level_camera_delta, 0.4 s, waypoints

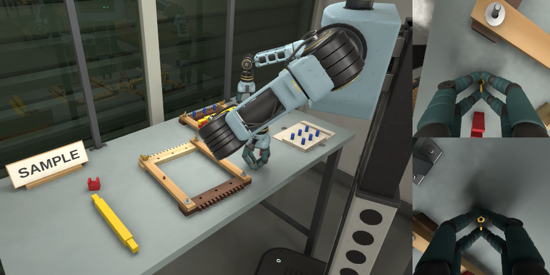R 194 622 1372, 0 100 0, 100 0 -3, 0, tips 19 -7 131, 19 7 131, -19 4 129, -19 -5 129. L 178 622 885, 0 100 0, -91 0 42, 0, tips 19 6 130, 19 -8 130, -19 -5 130, -19 5 130. Base. Camera 641, 0 50 86, 100 -1 0

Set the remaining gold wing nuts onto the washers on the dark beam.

R500470500500499500500t500510496i500485493m500488493r500512493 L500470500500500501500t500487493i500521488m500519489r500480488 B500500500
